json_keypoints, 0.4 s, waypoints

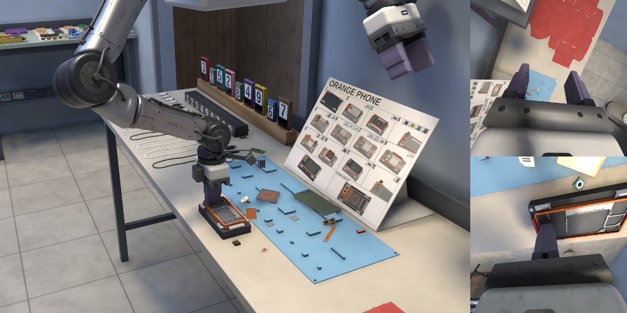R 189 -217 43, 0 0 -100, 97 -25 0, 0. L 624 -116 442, 56 0 -83, -1 -100 -1, 63. Base. Camera 1060 -900 645, -69 60 -41, 66 75 0
{"right": {"points": [189.6, -216.8, 163.0, 179.4, -214.2, 43.0, 198.7, -219.3, 43.0]}, "left": {"points": [556.1, -116.1, 540.8, 623.0, -157.8, 441.3, 624.1, -74.7, 441.9]}, "base": [0.0, 0.0, 0.000]}

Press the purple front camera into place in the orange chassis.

{"right": {"points": [191.7, -212.8, 177.5, 169.8, -207.1, 57.6, 212.4, -218.3, 57.3]}, "left": {"points": [556.4, -116.1, 541.1, 623.3, -157.8, 441.6, 624.4, -74.7, 442.2]}, "base": [0.1, 0.0, 0.000]}
